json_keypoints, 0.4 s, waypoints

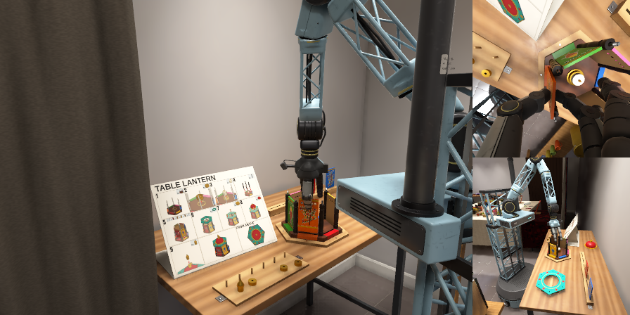R 489 142 954, 7 -5 -100, 81 -58 9, 0, tips 0 -12 175, 30 95 177, 0 11 177, -30 95 176. Base. Camera -551 699 1377, 94 -26 -21, -27 -96 -2
{"arm": {"points": [480.4, 147.6, 1073.7, 480.6, 147.3, 953.2, 496.8, 135.8, 954.9], "thumb": [0.0, -11.8, 175.3], "index": [30.3, 94.8, 176.7], "middle": [0.0, 11.0, 177.2], "ring": [-30.3, 95.2, 176.3]}, "base": [0.0, 0.0, 0.000]}

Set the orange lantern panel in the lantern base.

{"arm": {"points": [485.0, 143.8, 1063.7, 486.9, 142.3, 943.3, 503.4, 130.5, 945.4], "thumb": [0.0, -2.6, 171.1], "index": [30.3, 94.7, 176.7], "middle": [0.0, -2.7, 171.1], "ring": [-30.3, 94.8, 176.5]}, "base": [-0.3, 0.0, 0.000]}
